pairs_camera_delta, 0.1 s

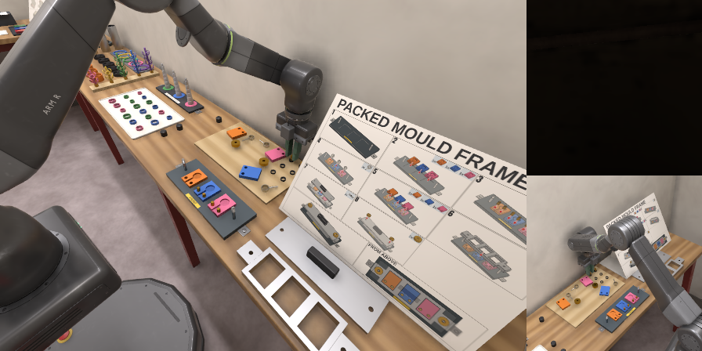R 87 -65 714, -2 71 70, 68 53 -52, 17. Camera 482, 2 -72 -69

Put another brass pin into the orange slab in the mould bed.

position x=+1 y=+0 z=+0 grip=-17
